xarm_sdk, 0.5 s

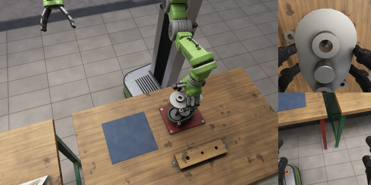R 608 -66 289, 21 71 -67, 95 -32 -4, 126, tips 18 -74 147, 18 74 147, -18 74 147, -18 -74 147. L 234 554 218, 0 1 -100, -32 -95 -1, 80, tips 19 49 147, 18 -48 147, -18 -46 147, -18 47 147. Base. Camera 672 824 1019, -28 -43 -86, -87 48 5
right.set_servo_cartesian([608.5, -65.7, 289.1, -176.6, -47.7, 68.9])
right.set_gripper_position(850)
right.move_thumb(18.4, -73.8, 146.7)
right.move_index(18.4, 73.6, 146.7)
right.move_middle(-18.4, 73.6, 146.7)
right.move_ring(-18.4, -73.6, 146.7)
left.set_servo_cartesian([234.3, 553.6, 217.7, -179.3, 0.0, -18.5])
left.set_gripper_position(542)
left.move_thumb(18.9, 48.8, 147.0)
left.move_index(18.4, -47.5, 146.7)
left.move_middle(-18.4, -45.8, 146.7)
left.move_ring(-18.4, 46.7, 146.7)
base.move(0.0, 0.0, 0.0)

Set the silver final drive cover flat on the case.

right.set_servo_cartesian([608.3, -65.8, 289.2, -176.7, -47.8, 68.9])
left.set_servo_cartesian([214.1, 556.6, 172.9, -179.8, -0.1, -10.1])
left.set_gripper_position(441)
left.move_thumb(18.9, 16.2, 142.2)
left.move_index(18.4, 2.7, 132.7)
left.move_middle(-18.4, 1.4, 133.8)
left.move_ring(-18.4, -3.2, 132.7)
base.move(0.0, 0.1, 0.0)
